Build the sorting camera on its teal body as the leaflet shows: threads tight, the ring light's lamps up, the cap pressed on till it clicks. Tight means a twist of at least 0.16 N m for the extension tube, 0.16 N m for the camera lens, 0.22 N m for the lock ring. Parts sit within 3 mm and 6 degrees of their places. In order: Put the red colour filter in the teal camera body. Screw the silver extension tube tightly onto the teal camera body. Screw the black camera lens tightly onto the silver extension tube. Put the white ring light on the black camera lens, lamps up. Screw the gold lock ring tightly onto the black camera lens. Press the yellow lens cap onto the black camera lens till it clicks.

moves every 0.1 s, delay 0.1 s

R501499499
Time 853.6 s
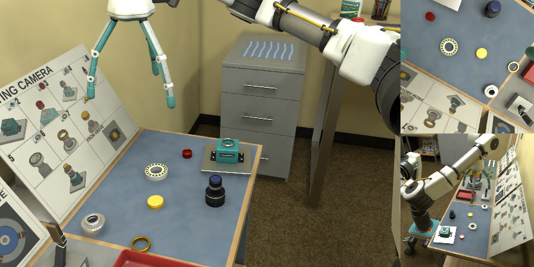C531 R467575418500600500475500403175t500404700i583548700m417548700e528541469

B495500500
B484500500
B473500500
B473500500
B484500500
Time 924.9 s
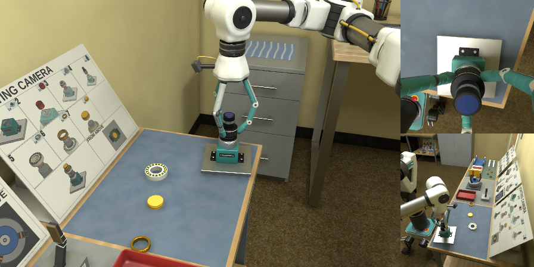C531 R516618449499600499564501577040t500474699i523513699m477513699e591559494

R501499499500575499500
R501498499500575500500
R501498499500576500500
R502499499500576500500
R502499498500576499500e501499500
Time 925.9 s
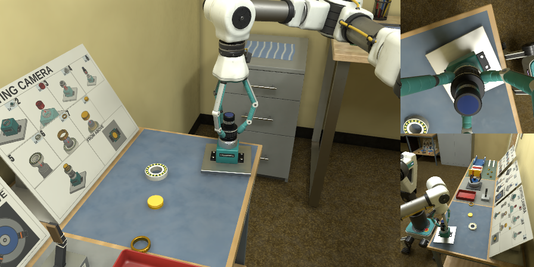C531 R516618449500600500535500406040t500474699i523513699m477513699e591558494

R501499498500576500500
R501498498500574500500e503497500
R501498498500565500500
R500498498500553500500t500511497i487493496m513492496
R500499498500534500500t500504499i496498499m505497499
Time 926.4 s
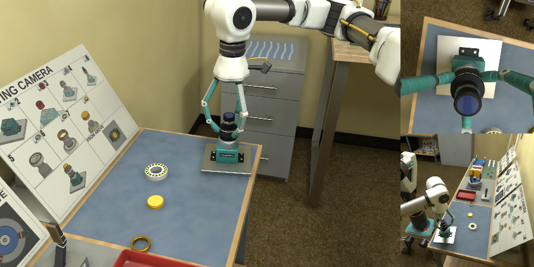C531 R516618449500600500440500420040t500474699i523514699m476512699e591557494

Rt500499500i501500500m500501500
Rt500499500i501501500m499501500
Rt500499500i501501500m498501500
Rt500498500i502502500m498501500
Rt500495500i504503500m496502500
Rt500494500i503502500m497502500
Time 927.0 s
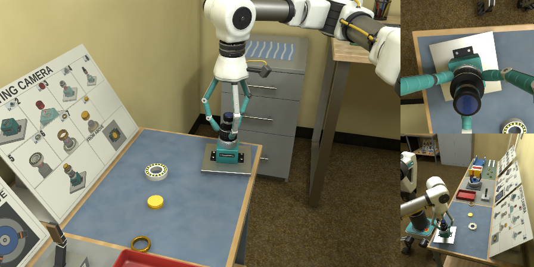C531 R516618449500600500424500435045t500471699i525514699m474514699e591557494

Rt500497500i502501500
hold
Rm500501500
R501498499
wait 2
R501498499500488500500
R501498499500473500500
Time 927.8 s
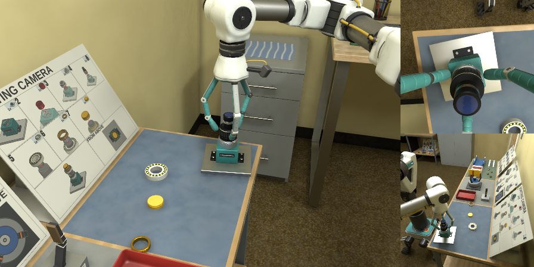C531 R516618449500600500424500435053t500467699i528516699m471517699e591557494

R501498499500454500500
R500499499500439500500
R500499499500430500500
R500499499500426501500e502501500
R501498498500425501500
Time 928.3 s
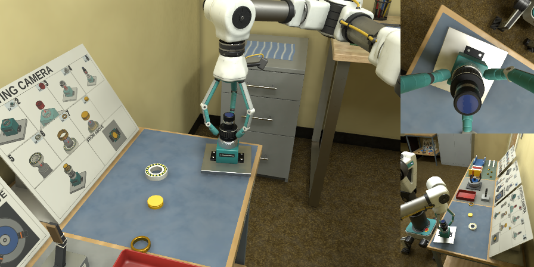C531 R516618449500600499485499401053t500467699i528516699m471517699e591558494

R501498498500425501500
R501498498500425501500
R501499499501424500500e501501500
R501499499501424500500
R501499499501424500500
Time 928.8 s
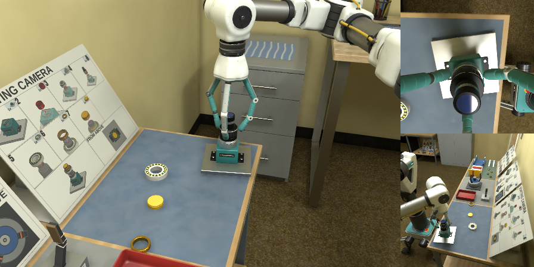C531 R516618449500600499578500437053t500467699i529516699m471517699e591558494

R501499499500425501500e504498500
R501499499500425501500
R501498499500425501500
R501499498500424500500
R500499498500424500500
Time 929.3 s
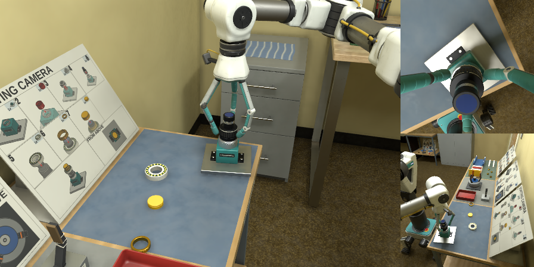C531 R516618449500600500593501536053t500467699i529516699m471517699e591558494

R500499499500424500500
R500498499500425501500
R501498499500425501500e503499500
R501499499500425501500
R501499499500426500500t500503500i498499500m502499500
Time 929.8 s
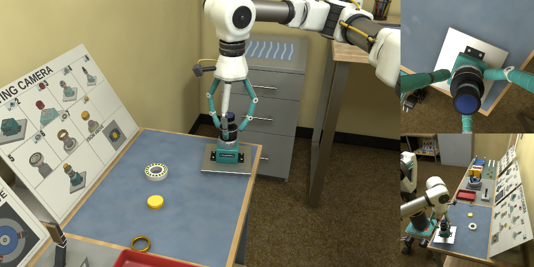C531 R516618449500600499515501599053t500467699i529516699m471517699e591559494

R501499499500435500500t500505500i496498500m504498500
R500499499500447500500t500505500
R500499498500466500500t500505500i496498500m504498500
Rt500505500i496498500m504498500
R501498499t500499500i496498500m504497500
